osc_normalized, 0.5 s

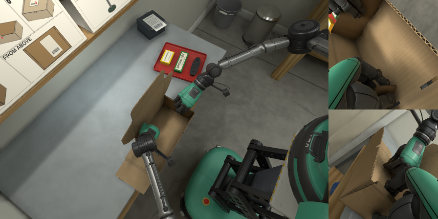R 468 -47 46, 30 25 -92, -3 97 25, 11, tips 15 26 124, 23 51 125, 6 52 125, -10 40 66, -22 39 59. L 513 149 20, 26 21 -94, -10 98 19, 0, tips 23 -39 125, 25 -52 124, 4 -45 120, -10 -43 56, -21 -42 51. Base. Camera 355 321 814, 20 -38 -90, -83 -55 5

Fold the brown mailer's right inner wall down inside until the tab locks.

[-0.003, 0.000, -0.008, -0.104, -0.006, 0.000, 1.00, 0.024, 0.175, -0.081, -0.022, -0.092, -0.043, -0.010, -0.088, -0.051, 0.000, 0.001, -0.026, 0.003, 0.001, -0.023, 0.000, 0.000, 0.000, 0.000, 0.000, 0.000, 1.00, 0.000, 0.000, 0.000, 0.000, 0.000, 0.000, 0.000, 0.000, 0.000, 0.000, 0.000, 0.000, 0.000, 0.000, 0.000, 0.000, 0.000, 0.000]
